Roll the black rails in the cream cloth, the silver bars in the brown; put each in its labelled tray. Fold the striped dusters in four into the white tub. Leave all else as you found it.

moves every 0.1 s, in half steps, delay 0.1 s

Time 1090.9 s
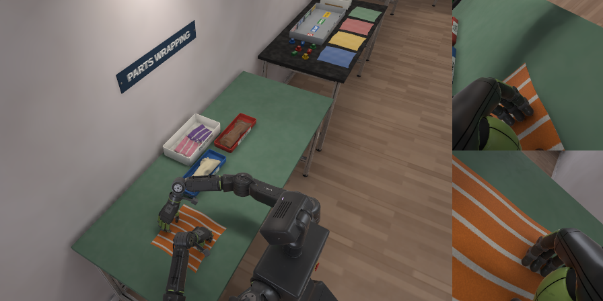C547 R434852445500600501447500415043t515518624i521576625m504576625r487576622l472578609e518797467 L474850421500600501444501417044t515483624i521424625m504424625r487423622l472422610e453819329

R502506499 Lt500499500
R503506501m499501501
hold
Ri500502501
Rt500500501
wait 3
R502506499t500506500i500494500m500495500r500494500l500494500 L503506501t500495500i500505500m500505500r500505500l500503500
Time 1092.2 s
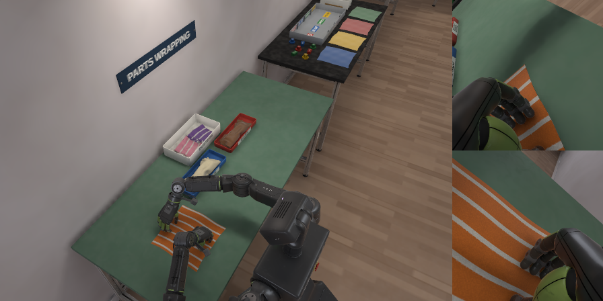C547 R434852445500600501447501415033t515522625i521570626m504570626r487570622l472573609e518797466 L474850421500600501444501417036t515480624i521428625m504429625r487428622l472425610e453820329

R501506497t500508499i500493499m500494499r500494500l500495500 L503506505502500499500t500496500i500505500m500505500r500506500l500504500
R502508496t500508499i500493500m500494500r500494500l500495500 L503504505t500496500i500505500m500505500r500506500l500505500
R501506494t500507499i500494500m500495500r500494500l500495500 L505506504t500495500i500505500m500505500r500506500l500505500
R501506494497500499500i500495500m500495500r500494500l500495500 L505506504i500505500m500505500r500506500l500506500
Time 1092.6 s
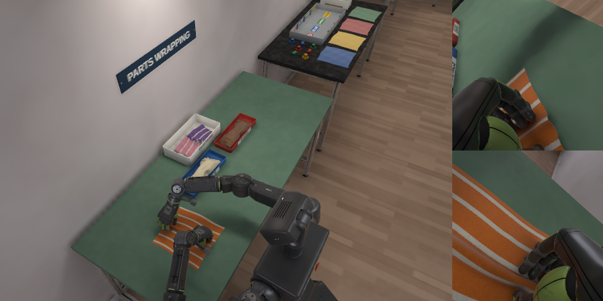C547 R433852444500600501447501415017t515530625i521561626m504563625r487563622l472566609e517797466 L475850422501600502444502417028t515477624i521434626m504435625r487436622l472431610e453820330

Rt500504500i500494500m500495500r500494500l500495500 L505504504502500499500t501500500i500505500m500505500r500506500l501506500
R502506496498500501500t500504500i500494500m500495500r500494499l500495500 Li500506500m500505500r500506500l501506500
R501508494t500504500i500494500m500495500r500494499l500495500 L503506505503500498500i500506500m500505500r500506500l500506500
R502508496498500501500t500505500i500494500m500495500r500494500l500495500 L503506505i500506500m500505500r500506500l500506500
